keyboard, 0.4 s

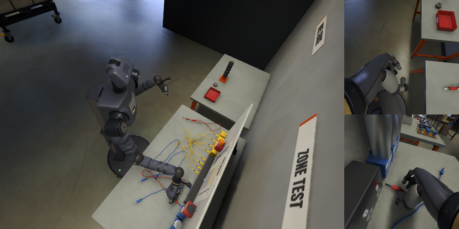R 168 1280 151, 30 91 -27, -67 0 -74, 14, tips 17 27 107, 17 68 108, 7 44 74, -10 40 66, -21 39 59. L 90 1172 1047, 42 79 -45, -14 -43 -89, 14, tips 17 -27 107, 17 -67 108, 6 -44 74, -10 -40 66, -21 -39 59. Base. Camera 1311, 9 82 57, 99 -11 0

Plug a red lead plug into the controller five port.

R> d1 f25 s8 x1 L> x1
